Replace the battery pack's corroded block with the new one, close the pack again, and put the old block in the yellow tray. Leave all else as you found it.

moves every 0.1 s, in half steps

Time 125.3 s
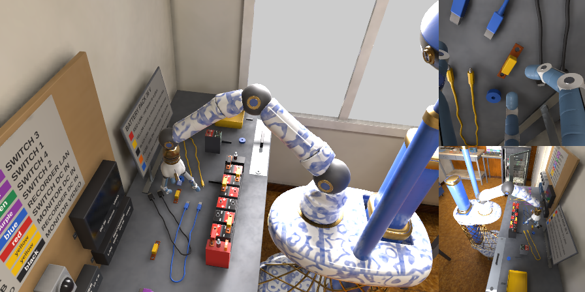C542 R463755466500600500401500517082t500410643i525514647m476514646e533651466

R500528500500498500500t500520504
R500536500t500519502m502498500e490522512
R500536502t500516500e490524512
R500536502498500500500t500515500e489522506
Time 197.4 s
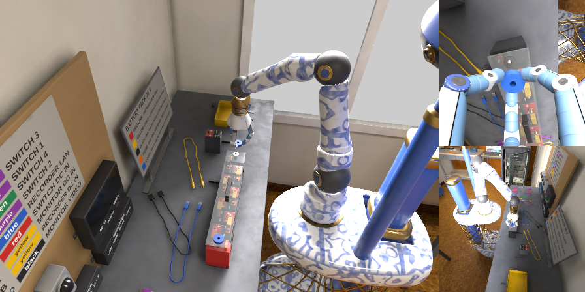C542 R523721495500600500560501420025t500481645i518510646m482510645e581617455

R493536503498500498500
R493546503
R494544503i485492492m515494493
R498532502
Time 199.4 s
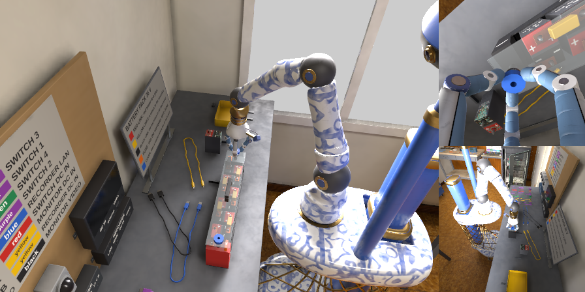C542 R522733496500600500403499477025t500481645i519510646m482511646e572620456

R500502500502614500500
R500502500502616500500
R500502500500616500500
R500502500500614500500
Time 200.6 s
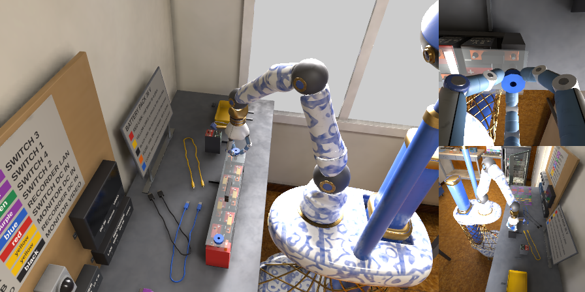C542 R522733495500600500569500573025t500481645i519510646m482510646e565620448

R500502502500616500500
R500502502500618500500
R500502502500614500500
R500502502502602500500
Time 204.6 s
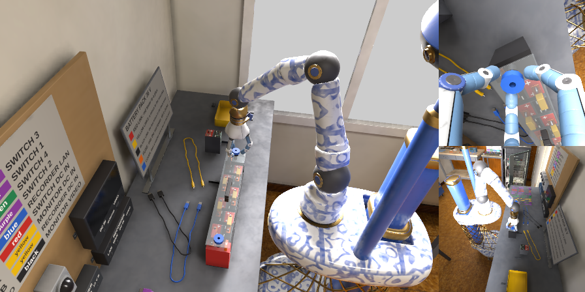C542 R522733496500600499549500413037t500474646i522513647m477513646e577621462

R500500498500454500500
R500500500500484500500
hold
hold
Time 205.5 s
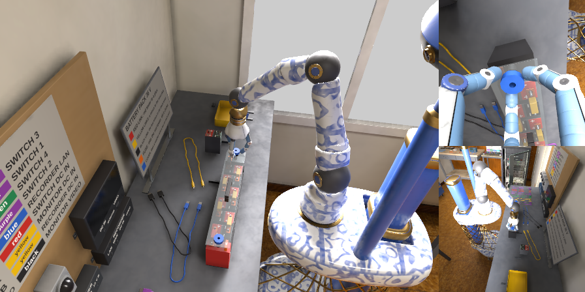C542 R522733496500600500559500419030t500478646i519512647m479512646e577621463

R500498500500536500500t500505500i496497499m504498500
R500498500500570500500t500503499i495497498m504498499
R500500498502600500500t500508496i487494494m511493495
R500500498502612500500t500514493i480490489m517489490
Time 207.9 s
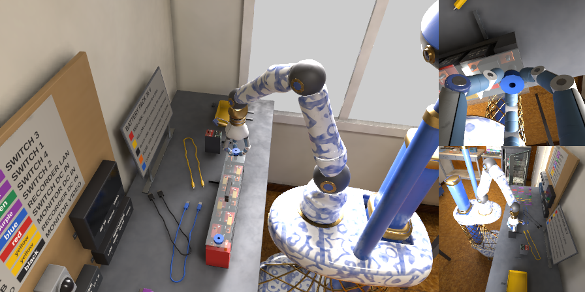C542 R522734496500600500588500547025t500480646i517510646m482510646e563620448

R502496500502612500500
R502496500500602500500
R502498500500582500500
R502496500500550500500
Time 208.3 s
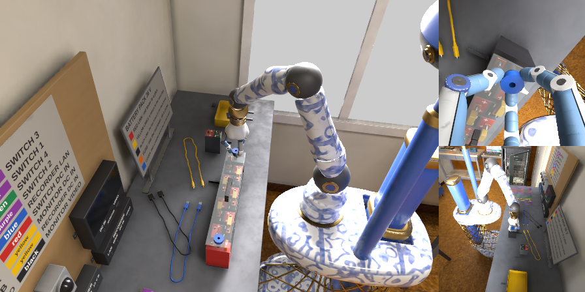C542 R522734496500600499597500475025t500480646i518510646m482509646e561621445

hold
hold
hold
hold
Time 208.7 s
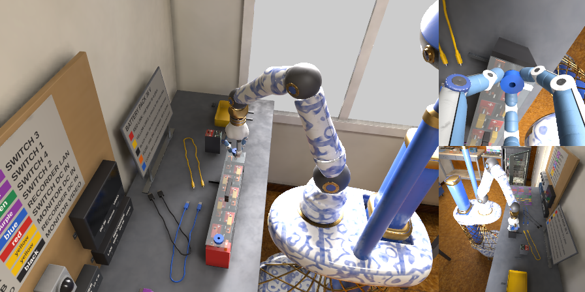C542 R522734496500600499595500468025t500480646i518510646m482509646e560621445

R500496500500490500500t500510495i486493493m513494494
R500498500500478500500t500503499i496498499m504498499
R500498500500464500500t500499500i501500500m500501500
R500498500500448500500t500498500m499501500
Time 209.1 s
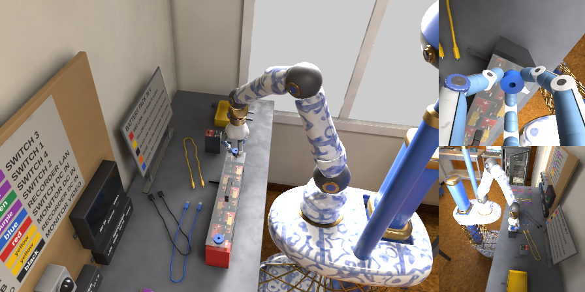C542 R522734496500600500598500483027t500479646i518511647m480509647e561621445

R500498500500422500500t500498500i502500500
R502498500500398500500t500498500i502500500m499502500
R500500500498388500500t500497500i503501499m498502499
R500500500498388500500m498502499
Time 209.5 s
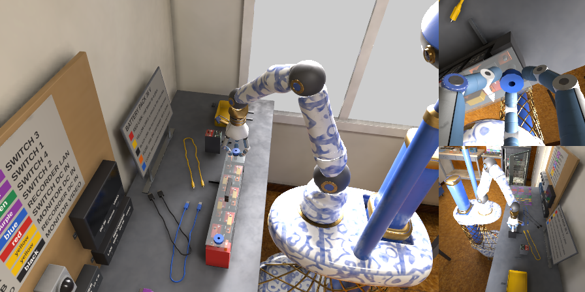C542 R522733496500600500587500550032t500476646i521512647m479511646e563620447

R500500500500388500500i503501500m499501500
R500500500500386500500t500499500i502501500
R500500500498386500500t500499500m500501501
R500500500498386498500
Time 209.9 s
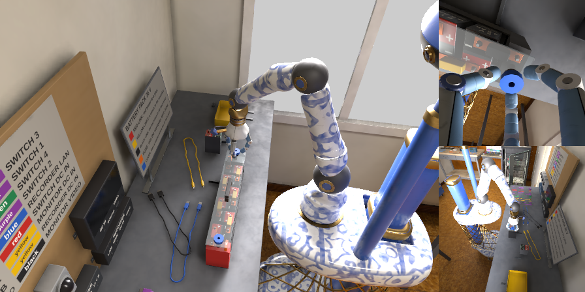C542 R522733496500600500520500598036t500474646i523513646m477512646e566620450

R500498500498388500500
R500498500498388500500
R500500500500388500500
R500500502500386500500
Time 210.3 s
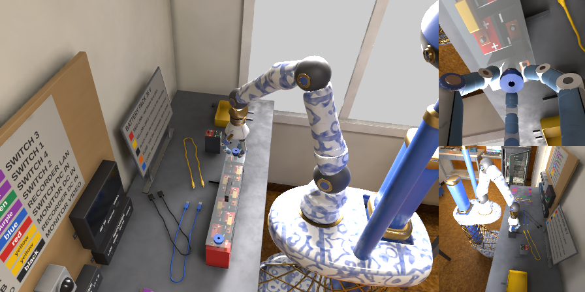C542 R522733496500600501439499579037t500474646i523513646m477513647e568620452

R500500500498388500500
R500500500498388500500
R500500500500388500500
R500500500500386500500e514502518
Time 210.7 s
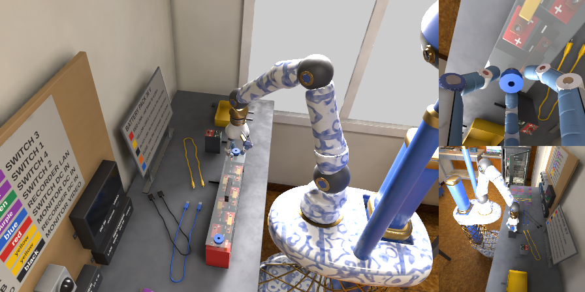C542 R522733496499600500400499508037t500474646i523513646m477513647e570620454

R500500500500386498500
R500500502498386498500
R500500500498388500500
R500500500498388500500
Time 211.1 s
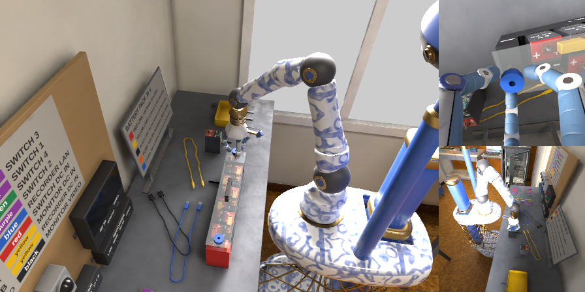C542 R522733496500600500429500430037t500474646i523513646m477513647e573620458

R500500500500388500500
R500500500500388500500
R500500498498386500500
R500500500498388500500
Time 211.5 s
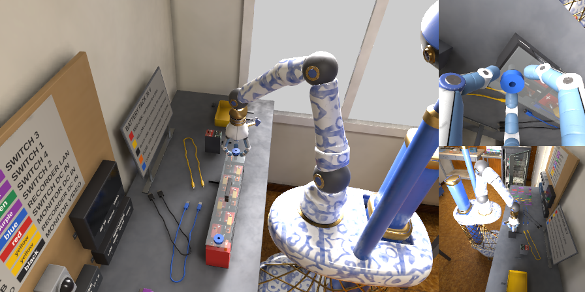C542 R522733496500600500505500400037t500474646i523513646m477513647e575621461

R500500500498400500500
R500498500500418500500
R500498500500454500500
hold
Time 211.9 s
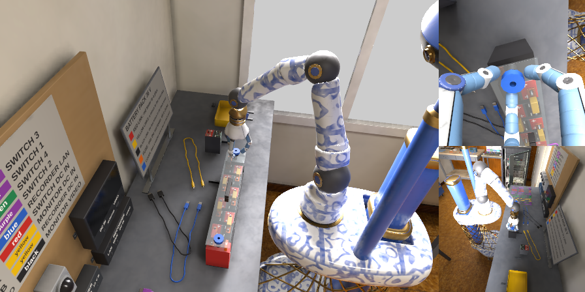C542 R522733496500600500560500420037t500474646i523513646m477513647e577621463

R500500500500498500500
hold
hold
Rm501500500
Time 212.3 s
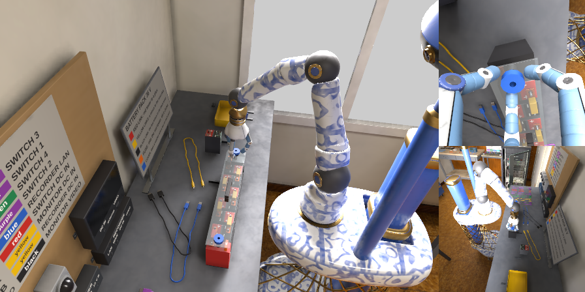C542 R522733496500600500561500420037t500474646i523513646m477513647e577621463

R500500500500502500500t500504500i496498500m505498500
R500500500500506500500
R500500500500518500500t500504500i496498500m505497500
R500500500500536500500t500504500i496498500m504497500
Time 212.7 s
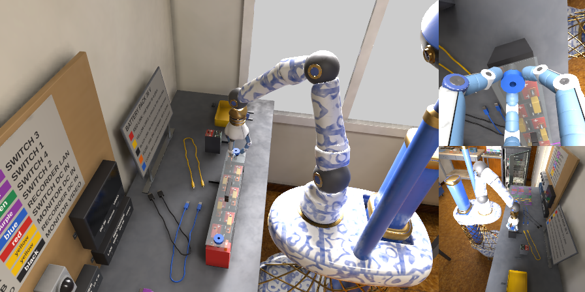C542 R522733496500600500552499415029t500478646i520511647m481511647e577621463

R500500500500570500500t500502500i499500500m501499499
R500500500502600500500t500505498i492496497m508495496
R500500500502612500500t500511495i485492493m515491492
R502500500502616500500t500515493i480490489m519488489
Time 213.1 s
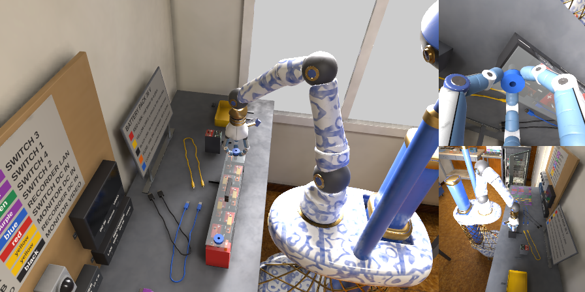C542 R522734496500600500482500402026t500479646i519510646m483510646e574621460

R502498500500616502500
R500498498500618502500
R500498498502616500500i482491490m518490490
R500498498502614498500
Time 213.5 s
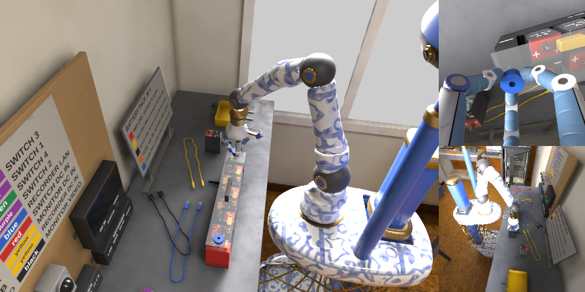C542 R522734496500600500413500451025t500479646i518510646m483509646e572620457

R500498498500614500500
R500498498500616500500
R498498498500616500500
R498498498502616500500
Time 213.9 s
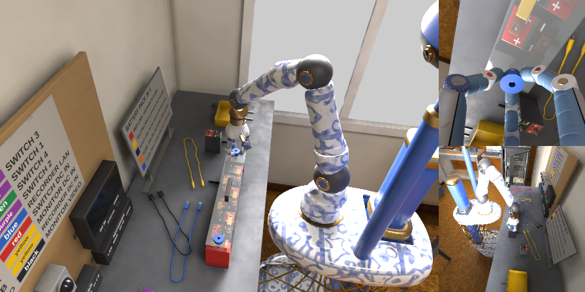C542 R522734496500600500406500535025t500479646i518509646m483509646e570620454

R498498498502616500500
R498498500502618500500
R498498500502618502500
R498498500502616502500e497500493
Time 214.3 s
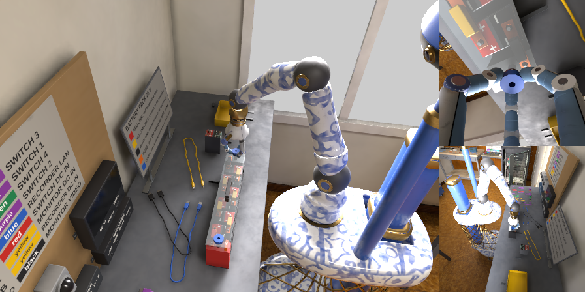C542 R522734496500600501467500594025t500479646i518510646m483509646e567620452

R498498500500616502500
R498498500500616500500
R498496500502616500500
R498498500502616500500
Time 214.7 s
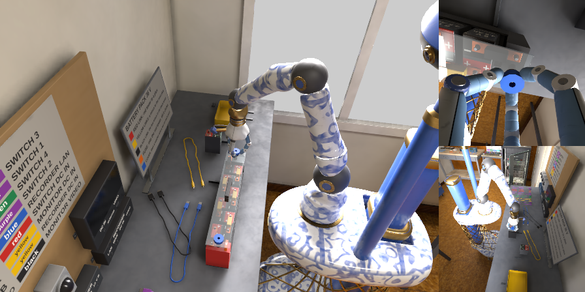C542 R522734496501600500551500586025t500479646i518510646m483510646e565620450

R498498502502616500500
R498496502502616500500
R498496502502616500500
R500498502502614502500
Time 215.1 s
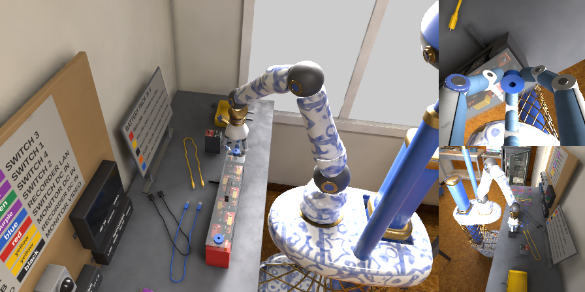C542 R522734496500600499599500517025t500480646i518510646m483510646e562621447

R500498502502602500500
R500496502502582500500
R500496502502548500500
R500496502500518500500
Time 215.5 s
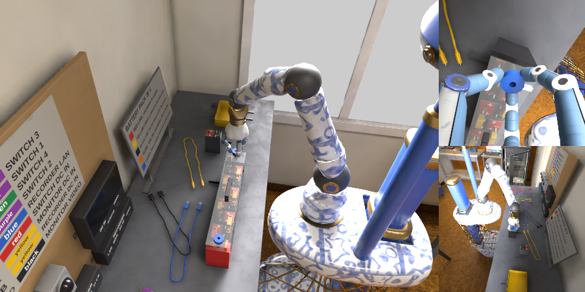C542 R522734496500600500595500468025t500480646i518510646m483510646e560621445

hold
hold
Rt500514493i483491491m519491489
R500496500502496500500t500510495i488494494m514493493
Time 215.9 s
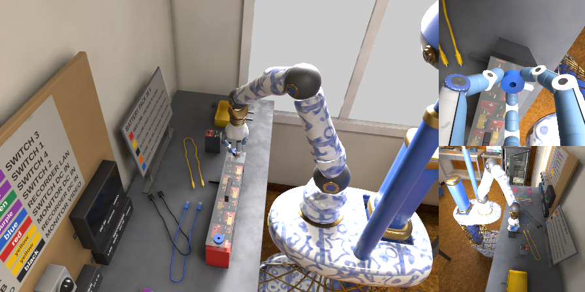C542 R522734496500600499594500467025t500480646i518510646m483510646e560621445

R500496500500488500500t500503499i496498499m504498499
R502496502500478500500t500499500i501500500m499500500
R502498502500462500500t500498500
R500498500500444500500i502500499m500501499
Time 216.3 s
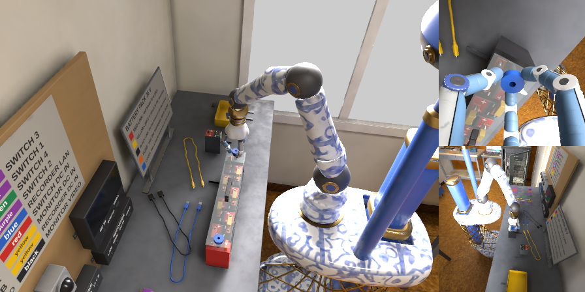C542 R522734496500600500599500488029t500478646i520511646m480510647e561621445

R500500500500418500500t500498500i502501500m499502500
R500500500500396500500t500497500i503501500m499503499
R500500500498390500500
R500500500498388498500i501500500m498502500
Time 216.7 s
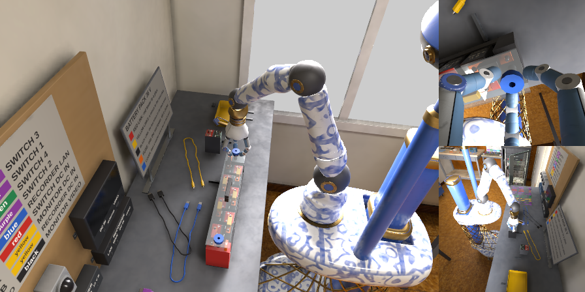C542 R522734496500600500580500560034t500475646i522512646m479512646e563621447

R500500500500386498500t500499500i500501500
R500500500498386500500i500501500
R500500500498386500500t500499500
R500500500498390500500
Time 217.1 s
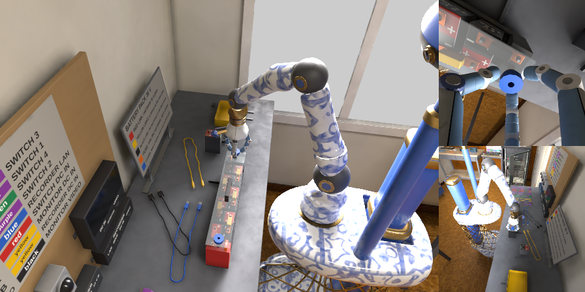C542 R522734496500600500507500600036t500474646i522513646m477513647e566620450

R500500500498388500500
R500498500498386500500
R500498500500386500500
R500500500500388500500
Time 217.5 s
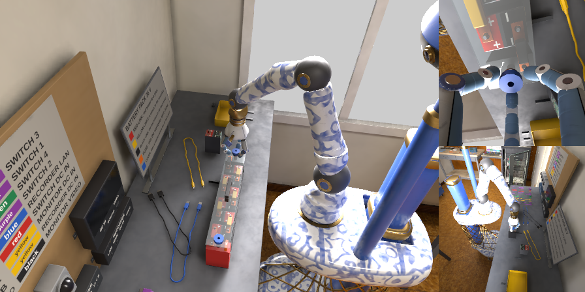C542 R522734496500600501430499571037t500474646i522513646m477513647e568620452

R500500500498388500500
R500500500498388500500
R500500500500386500500
R500500500500388500500e514500518
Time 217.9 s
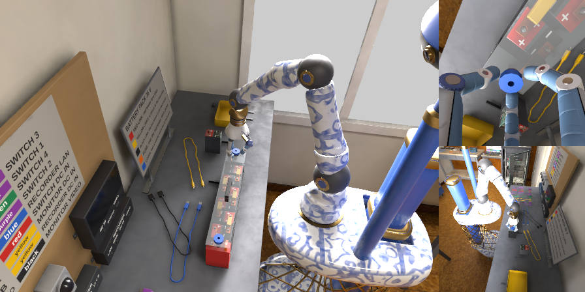C542 R522734496499600501400499494037t500474646i522513646m477513647e570620455

R500500500498388498500
R500500502498388498500
R500500500500388500500
R502500498500388500500
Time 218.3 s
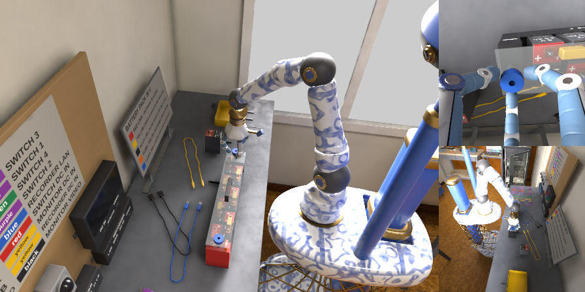C542 R522734496500600500438500422037t500474646i522513646m477513647e573620458

R502498500498386500500
R500500500498386500500
R498500500498388500500
R500500500500392500500
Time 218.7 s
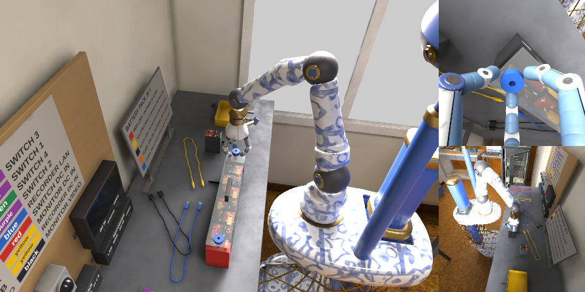C542 R521734496500600499517499401037t500474646i522513646m477513647e575621461

R500500500500402500500
R500500500500420500500
R500500500500456500500
hold
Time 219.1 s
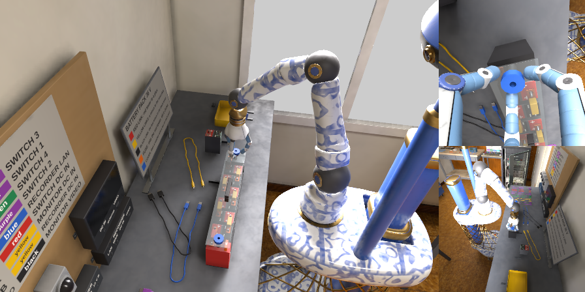C542 R522734496500600500560500420037t500474646i522513646m477513647e577621463

hold
Rm501499500
Rt500504501i497498501m505497500
R500498500500506500500
R500498500500518500500t500504500i496497500m505497500
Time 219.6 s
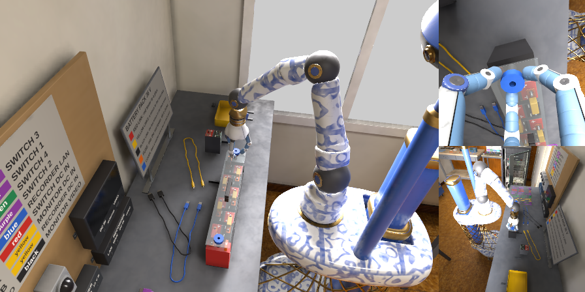C542 R522734496500600500557500418030t500477647i520512647m481511647e577621463

R500500500500536500500t500505500i495497500m504498500
R500500500500570500500t500504498i494497497m506497497
R500500500500600500500t500508496i489495494m510494494
R500500500500614500500t500511494i484492491m514491491
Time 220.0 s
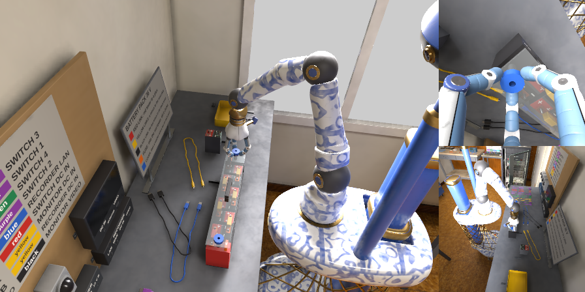C542 R522734496500600499504499400026t500479646i519510646m483510646e575621461

R500498500502616500500t500513494i483492491m515491491
R500498500502618500500t500514494i482491491m517490491
R500498500502618500500i481490490
R500498500502614500500
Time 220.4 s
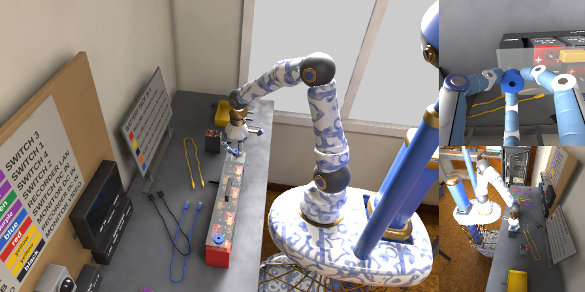C542 R522734496500600500425500433025t500479646i519510646m483509646e572620458

R500498498500616500500
R500498498500616500500
R500498498502616500500
R500498498502616500500
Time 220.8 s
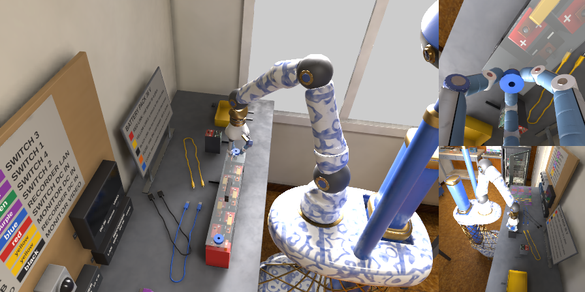C542 R522734496500600500401500513025t500479646i518510646m483509646e570620455

R498498498502618500500
R498498498500618502500
R498498498502616502500
R498498498502616500500e495500493
